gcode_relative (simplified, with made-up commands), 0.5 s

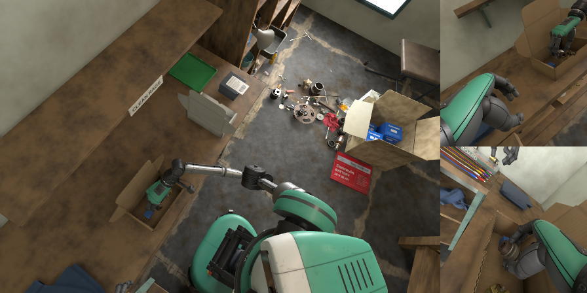R 515 11 870, 4 27 -96, 17 95 27, 31, tips 16 23 124, 23 67 125, 7 71 125, -10 43 56, -22 42 51. L 383 302 961, 7 -30 -95, -95 26 -15, 32, tips 15 -23 124, 23 -70 126, 6 -70 125, -10 -40 66, -21 -39 59. Base. Camera 314 63 1965, 10 -38 -92, -84 -52 13

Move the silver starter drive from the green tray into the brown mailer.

T1 G91 G1 X1.0 Y0.1 Z-32.5 A0.0 B0.0 C0.0 S16.3
